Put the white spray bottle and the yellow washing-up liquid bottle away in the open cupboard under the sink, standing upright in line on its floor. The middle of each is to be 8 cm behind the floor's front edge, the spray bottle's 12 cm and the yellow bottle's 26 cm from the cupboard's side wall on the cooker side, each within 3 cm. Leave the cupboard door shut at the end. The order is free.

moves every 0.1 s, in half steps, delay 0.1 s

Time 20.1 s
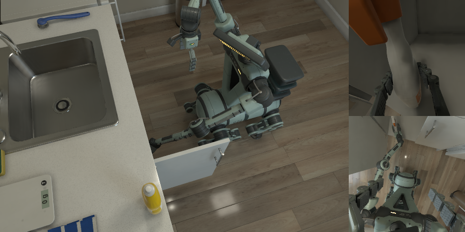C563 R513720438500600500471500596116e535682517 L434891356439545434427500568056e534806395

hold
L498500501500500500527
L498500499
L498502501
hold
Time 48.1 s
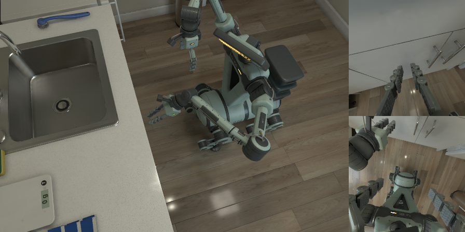C563 R513719438500600500471500596116e535682517 L475770392430571491479492597030e578729339

L534484512499500498540
L520490507500500500529
L509496502
hold
hold
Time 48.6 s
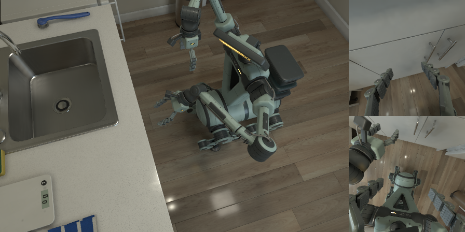C563 R513720438500600500471500596116e535682517 L482766394430571490479492597080e583728338

L500500500
hold
hold
hold
hold
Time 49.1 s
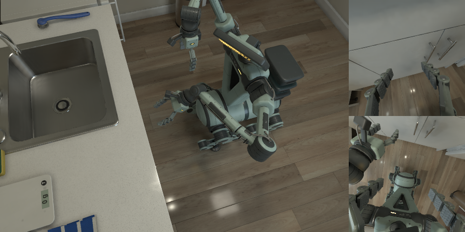C563 R513719438500600500471500596116e535682517 L482766394430571490479492597080e583728338

hold
hold
hold
hold
hold
